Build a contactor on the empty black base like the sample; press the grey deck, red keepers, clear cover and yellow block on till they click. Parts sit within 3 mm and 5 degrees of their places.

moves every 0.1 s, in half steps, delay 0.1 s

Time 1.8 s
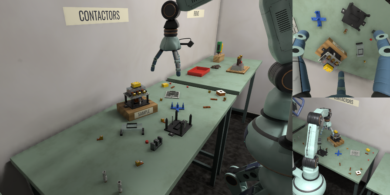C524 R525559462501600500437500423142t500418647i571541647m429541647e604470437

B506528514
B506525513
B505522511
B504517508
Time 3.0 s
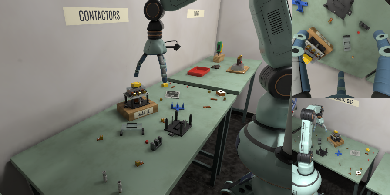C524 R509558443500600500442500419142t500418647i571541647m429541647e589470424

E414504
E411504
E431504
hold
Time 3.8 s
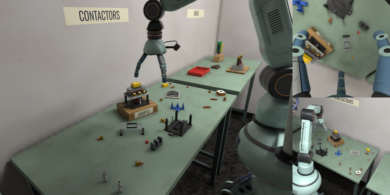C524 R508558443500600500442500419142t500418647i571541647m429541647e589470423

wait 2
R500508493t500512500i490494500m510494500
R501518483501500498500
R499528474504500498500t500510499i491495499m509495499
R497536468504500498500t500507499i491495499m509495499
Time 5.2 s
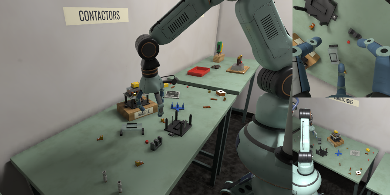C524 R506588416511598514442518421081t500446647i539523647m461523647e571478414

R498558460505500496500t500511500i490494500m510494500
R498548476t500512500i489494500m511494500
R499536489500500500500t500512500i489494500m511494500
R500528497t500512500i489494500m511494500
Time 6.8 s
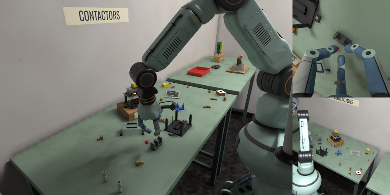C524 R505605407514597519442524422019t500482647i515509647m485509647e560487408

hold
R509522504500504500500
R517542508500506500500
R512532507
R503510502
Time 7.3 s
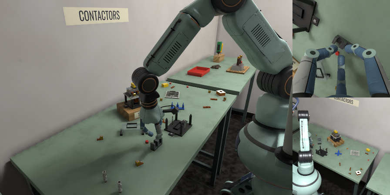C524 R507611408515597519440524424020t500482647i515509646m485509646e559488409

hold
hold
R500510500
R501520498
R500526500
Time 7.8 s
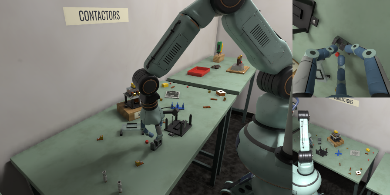C524 R508612408515597519440524424020t500482647i515509646m485509646e558489409

R498528499
R500528500
R500522500
R500514500
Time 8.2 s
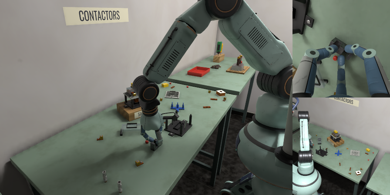C524 R507618408515597519440524424020t500482647i515509646m485509647e555492408

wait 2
Ri496498500m504497500
hold
Ri498499500m500500499
Rt500506498i495497497m506497497
Rt500511495i489493493m512493493
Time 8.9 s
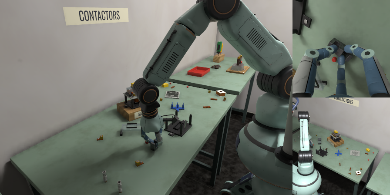C524 R507619408515597519440524424018t500483647i514508647m485509647e554493408

Rt500514493i484491490m516490490
Ri485491491m515490491
Rm513490492
Ri487490492m511490493
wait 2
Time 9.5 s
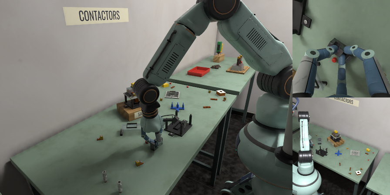C524 R508620408515597519440524424014t500484646i512508646m489508645e554493408

hold
R502488501i488489492m511489493
R503476502
R510466507
R515460517
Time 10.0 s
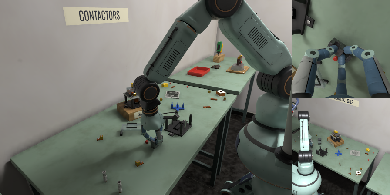C524 R508616408515597519440524424014t500484646i512508646m489508645e555491408

R524458531500498500500i489488492m510488493
R536460545
R551458562499496502500
R560456573499494502500
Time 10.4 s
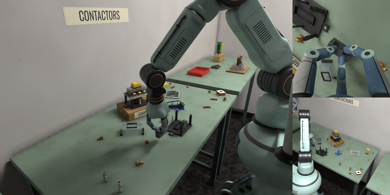C524 R514608416514597518441523423014t500483646i512507646m489508645e563484412

R565456580499494502500
R563458579500494500500
R556464571500494500500t500514493m509488493
R549472560500496500500
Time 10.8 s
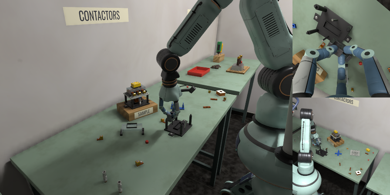C524 R528599433512598518444521420014t500483646i512507646m489507645e578475419

R539488548
R527506533
R514518518501498498500
R505522506i490489493m508489494
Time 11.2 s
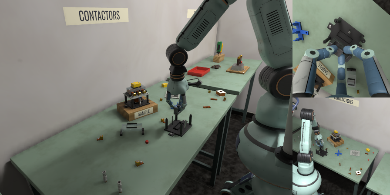C524 R536598442511598517445521419014t500483646i512507646m489507645e586471422

R502514501
hold
hold
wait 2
R497500500t500515493i491488493m507488494
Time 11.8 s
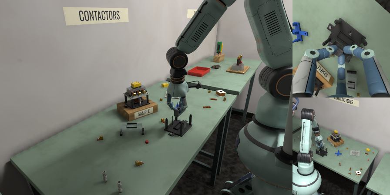C524 R536600442511598518446521419014t500483646i512507646m489507646e584472423

hold
hold
hold
R502510497
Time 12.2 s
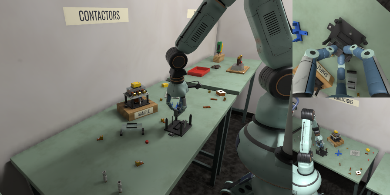C524 R536600442511598518446521419014t500483647i512507646m488507646e584472423

R504522495
R502528497
R501530498
R501534498
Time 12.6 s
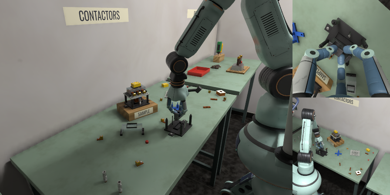C524 R536605442511598518446521419014t500483647i512507646m488507646e581474424

R500538500i492488493m506489494
R500534500
R500524500
R501512498
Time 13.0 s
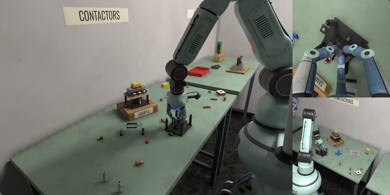C524 R536613442512598518446521419014t500483646i513504645m487506646e575477425

Rt500515492i491495495m510488493
hold
Ri491498496m510487492
R500500500
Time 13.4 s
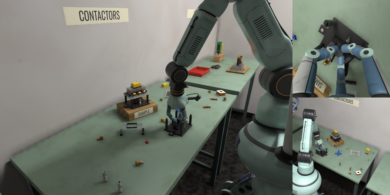C524 R536614442511598518446521419014t500485646i513501644m486507646e574478425

R502502504494490498500
R504504505488482499500t500513493i490498496m511486492
R502504504488482499500
R502504501491488498500
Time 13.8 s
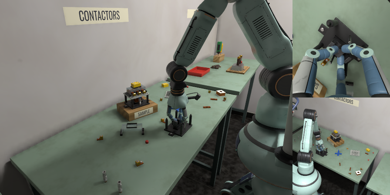C524 R537615442511599513453517413013t500485646i512502645m486507646e574478426

R502506501496494499500
R500508500i490499495m512486491
R500510500
R500514500
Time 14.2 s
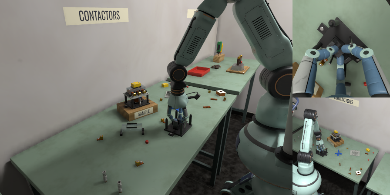C524 R537615442510599511457514411013t500484646i512502644m485506646e574478427

Ri490500496
Rt500512495i486497494m516493492
hold
hold
R500502500
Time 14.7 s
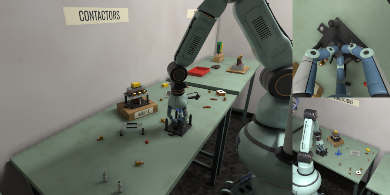C524 R537616442510599511457515411013t500485646i512502644m486506645e574479427

R502494501500500500500
R502494501
Ri486495492m516490491
hold
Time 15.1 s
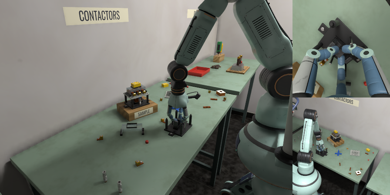C524 R537615442510599511457515411013t500486646i512503645m486508646e575478427

hold
R498498499497496498500
R498500499494494495500
R500504500
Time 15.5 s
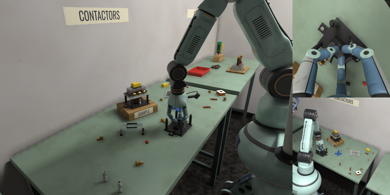C524 R537615442511599510459514410013t500486646i512503645m486508646e574478427

R502508501
R502508501
R500508500i486496493m515489491
R500506500
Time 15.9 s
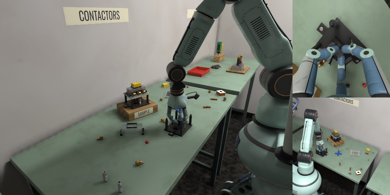C524 R537616442512599509459513410013t500486646i512503645m486508646e573479428

hold
hold
hold
R500500500t500505498i493498497m508494496
Rt500499500i499500500m501500500
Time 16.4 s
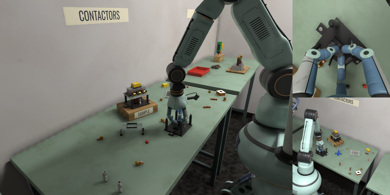C524 R537617442512599509459513410013t500486646i512503645m486508646e572480428

Rt500498500i502501500m498501500
Rt500496500i503502500m497502500
R500500500
hold
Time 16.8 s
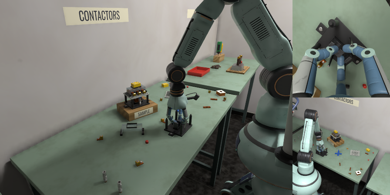C524 R537617442512599509459513410017t500484646i514504645m483508646e572480428

hold
Rt500497501m499503500
R500500500
R500500497t500496501m499504500
R498500496
Rt500496501
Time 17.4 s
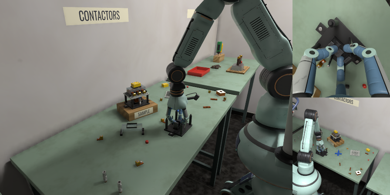C524 R537617442512599509459513410020t500483646i515505645m482508646e572480428

Rm500505501
Rm500506501
hold
R500492500m501507501
R500480500t500496501
R498466496m502507501
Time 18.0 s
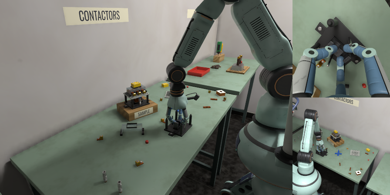C524 R537617442512599509459513410021t500482646i515505645m481509646e573479428

R494458488t500499500
R482456471499498502500t500501500i502505501m501498500
R465462448499496502500m500495499
R449472425499494502500t500501500
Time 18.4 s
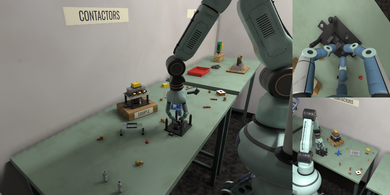C524 R535608439511599509460512409025t500479646i516506645m483515647e578476425

R438486410498492503500
R433494403495492504500m500499500
R433498401495490504500
R433500401495490504500
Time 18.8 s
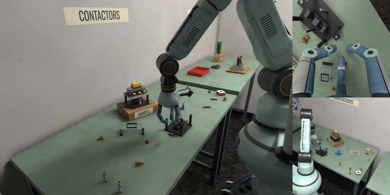C524 R522604420509599508464511407025t500480646i517510646m482510646e574477418

R433500401495490504500
R433498401494488505500
R431498399495488506500
R431498402495488506500
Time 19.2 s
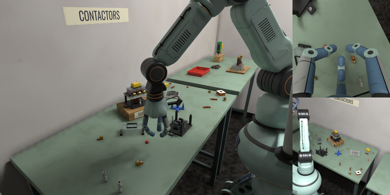C524 R507604398506600506472507404025t500480646i517510646m482510646e566482409

R433500401494488505500
R431500399495490504500
R431498402495490504500
R436500406495492504500
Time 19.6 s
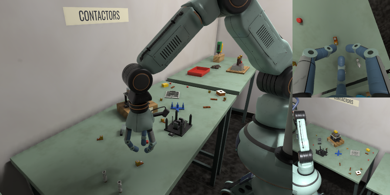C524 R492603377503600503480504402025t500480646i517510646m482510646e557491399

R443504416496494505500
R454514432498494503500
R468524453498496503500
R481530473
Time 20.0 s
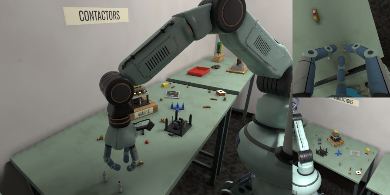C524 R480604358501600501486501401025t500480646i517510646m482510646e550502389

R491528488
R497522498
hold
hold
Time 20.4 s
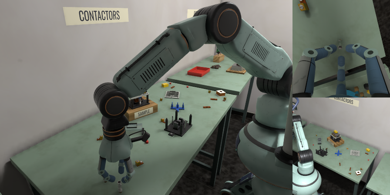C524 R477610354500600500486500401025t500480646i517510646m482510646e547507386

hold
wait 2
R501500498
hold
hold
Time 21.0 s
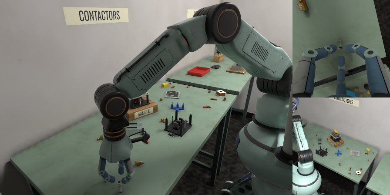C524 R477610354500600500486500401025t500480646i517510646m482510646e547507386

hold
R498510503498498499500
R496522505
R498528503500500500500
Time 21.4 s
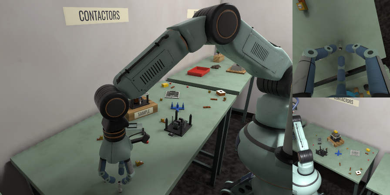C524 R477612355500600500487500401025t500480646i517510646m482510646e546507386

R499526502
R500524500
R500520500
R500512500
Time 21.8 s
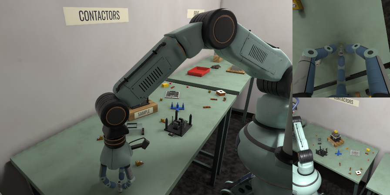C524 R477618355500600500487500401025t500480646i517510646m482510646e545510386

hold
hold
Rt500505500i497498500m504498500
hold
Rt500505500i497498500m504498500
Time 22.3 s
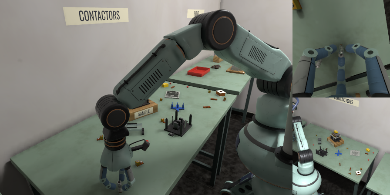C524 R477619355500600500487500401023t500481647i517510646m483510646e544511386

Rt500505500i496498500m504497500
Rt500505500m504497500
Rt500505500i496498500m504497500
Rt500499500i496498501m500500499
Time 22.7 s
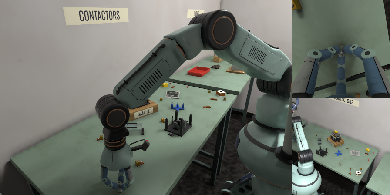C524 R477618355500600500487500401012t500488647i513507646m488507647e544511386

Rt500499499i498499500m500500499
Rt500506497i496498497m507496496
Rt500510496i492495494m512493495
Ri491495494m512493494
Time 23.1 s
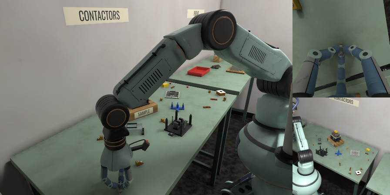C524 R477618355500600500487500401010t500488646i511506647m488507646e544511386

hold
hold
R500488500i492496496
R502474501
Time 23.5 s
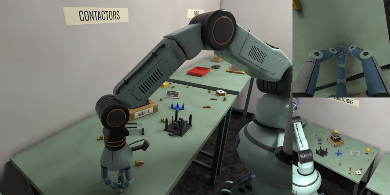C524 R477619355500600500487500401008t500489646i510506646m489507647e544511386

R502462501
R505454504
R513448520500504500500
R524450544500510500500
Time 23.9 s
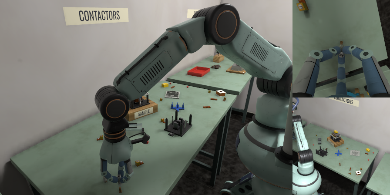C524 R477611355500600500487500401008t500489646i510506646m489507647e547507387

R539462570501518498500
R551478592500524497500
R557488599500528497500
R557490599501532498500t500509495i490496494m513492492
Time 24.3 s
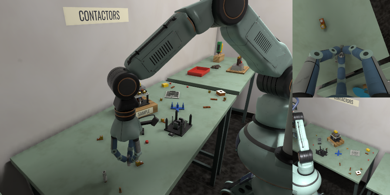C524 R485603369500600500475500403008t500490646i510506646m489507647e554494396

R556490601501534498500t500510495i488495494m515491491
R556490601501536498500t500511495
R557490599500536497500
R557490599500538497500
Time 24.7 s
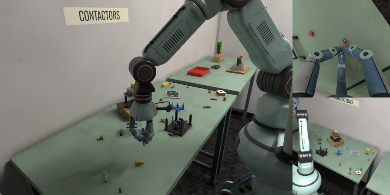C524 R498601391500600500451500413007t500490646i510506646m489507647e564484408

R558490602501538498500
R556490601501536498500
R558490602501536498500
R556490601501536498500
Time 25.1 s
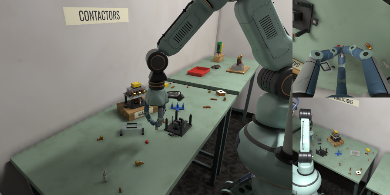C524 R510598413501600499429500430007t500490646i510506646m489507647e574477417

R556490601501534498500
R556490598501530498500
R549496588501524498500
R541502574501520498500
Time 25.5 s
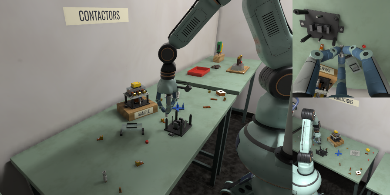C524 R523596435501600498413500451007t500490646i510506646m489507647e583473424

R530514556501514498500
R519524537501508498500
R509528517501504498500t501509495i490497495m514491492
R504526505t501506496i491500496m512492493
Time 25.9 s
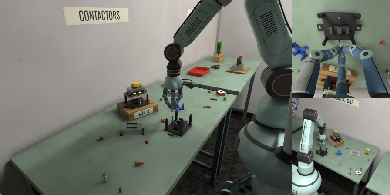C524 R530599448501600498408500461007t500491646i511505646m489507647e585473429

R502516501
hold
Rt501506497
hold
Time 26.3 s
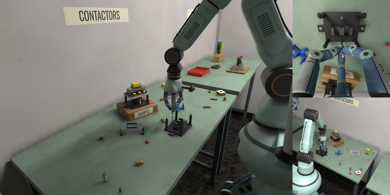C524 R530603449502600498408501461008t500491646i510506646m489507647e583474430

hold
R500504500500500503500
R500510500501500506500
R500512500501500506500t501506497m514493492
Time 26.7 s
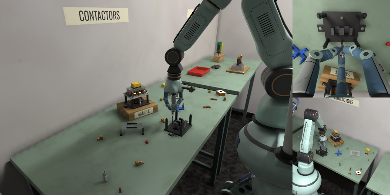C524 R530603449500600498408500461008t500490646i510506646m489507647e583474430

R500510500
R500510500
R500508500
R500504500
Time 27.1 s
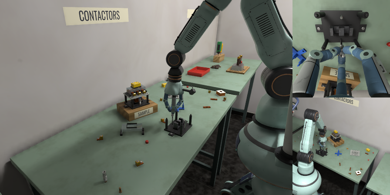C524 R530606449499600499408498461008t500491646i511506646m489508647e582475430

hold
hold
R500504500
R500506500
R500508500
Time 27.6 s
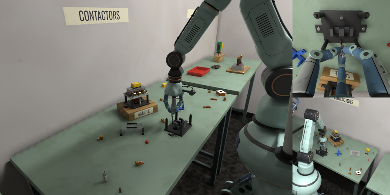C524 R530606449499600499408498461008t500491646i511506646m489508647e581475430

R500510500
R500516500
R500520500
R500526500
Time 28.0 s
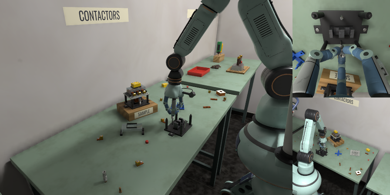C524 R530609449499600499408498461008t500491646i511506646m489508647e580476431

R500528500
R500528500
R500522500
R500516500
